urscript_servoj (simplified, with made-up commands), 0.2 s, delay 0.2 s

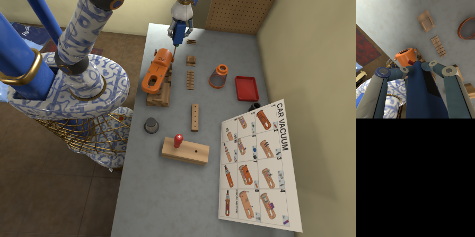R joints 11 32 60 89 -27 80 117, 447 226 1002, -7 -5 -100, 43 -90 1, 27, tips 0 -13 141, 21 10 144, -29 -1 143. Torso joints 470. Base. Camera 432 -481 1582, 6 44 -90, 100 5 8
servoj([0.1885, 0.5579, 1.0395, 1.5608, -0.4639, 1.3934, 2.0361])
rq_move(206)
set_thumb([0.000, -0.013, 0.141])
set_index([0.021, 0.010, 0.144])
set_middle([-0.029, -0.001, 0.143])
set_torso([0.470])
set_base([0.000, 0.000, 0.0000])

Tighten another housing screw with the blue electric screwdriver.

servoj([0.2193, 0.5685, 1.0945, 1.5706, -0.4907, 1.4026, 1.9318])
rq_move(234)
set_thumb([0.001, -0.010, 0.139])
set_index([-0.023, 0.001, 0.113])
set_middle([0.021, -0.004, 0.111])
set_base([0.000, 0.000, 0.0001])
